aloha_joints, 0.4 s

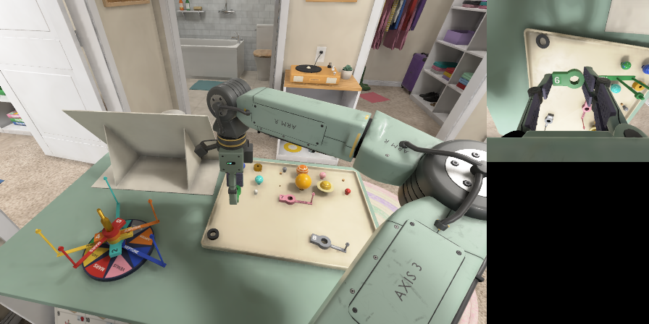R joints 61 111 -80 111 -68 92 -32, 666 -13 119, 0 -1 -100, 99 -11 0, 53. Torso joints 540. Base. Camera 242 -6 533, 79 -6 -61, -7 -100 0
[1.064, 1.932, -1.394, 1.938, -1.179, 1.601, -0.551, 0.44, 0.540, 0.000, 0.000, 0.000]

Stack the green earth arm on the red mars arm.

[0.899, 1.954, -1.275, 1.999, -1.098, 1.662, -0.746, 0.39, 0.540, 0.000, 0.000, 0.000]
